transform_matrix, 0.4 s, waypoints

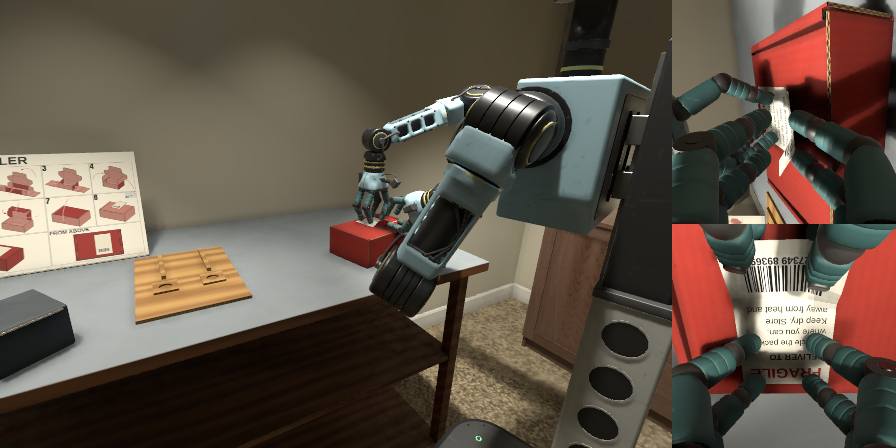R 508 -14 95, 1 0 -100, 1 100 0, 32, tips 19 -25 131, 19 24 131, -19 23 131, -19 -23 131. L 421 -11 109, 84 -17 -51, -50 10 -86, 12, tips 18 11 131, 19 -17 131, -19 -18 131, -19 14 132. Base. Camera -123 757 385, 68 -67 -30, -70 -72 2
right matrix: -1.000 0.013 0.007 0.508 0.013 1.000 0.000 -0.014 -0.007 0.000 -1.000 0.095; gripper: 0.032; thumb: 0.019 -0.025 0.131; index: 0.019 0.024 0.131; middle: -0.019 0.023 0.131; ring: -0.019 -0.023 0.131
left matrix: -0.196 -0.503 0.842 0.421 -0.981 0.105 -0.166 -0.011 -0.005 -0.858 -0.514 0.109; gripper: 0.012; thumb: 0.018 0.011 0.131; index: 0.019 -0.017 0.131; middle: -0.019 -0.018 0.131; ring: -0.019 0.014 0.132
base: 0.000 0.000 0.000

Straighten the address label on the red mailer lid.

right matrix: -1.000 0.012 0.000 0.509 0.012 1.000 0.001 -0.014 0.000 0.001 -1.000 0.089; gripper: 0.033; thumb: 0.018 -0.024 0.131; index: 0.019 0.025 0.131; middle: -0.019 0.024 0.132; ring: -0.019 -0.025 0.132
left matrix: -0.193 -0.504 0.842 0.418 -0.981 0.104 -0.162 -0.011 -0.005 -0.857 -0.515 0.110; gripper: 0.013; thumb: 0.019 0.011 0.130; middle: -0.019 -0.019 0.132; ring: -0.019 0.012 0.130
